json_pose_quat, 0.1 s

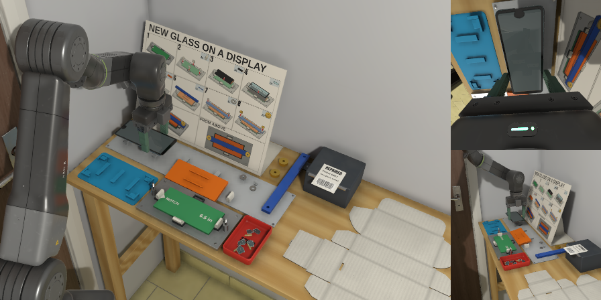R 582 -194 56, -1 1 -100, 84 -54 -1, 74. Camera -493 -339 1051, 72 -3 -69, -2 -100 2
{"arm": {"position": [0.582, -0.194, 0.056], "rotation": [0.005, -0.876, -0.481, 0.001], "gripper": 0.074}}

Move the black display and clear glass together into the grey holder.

{"arm": {"position": [0.588, -0.191, 0.035], "rotation": [0.005, -0.876, -0.482, -0.002], "gripper": 0.070}}
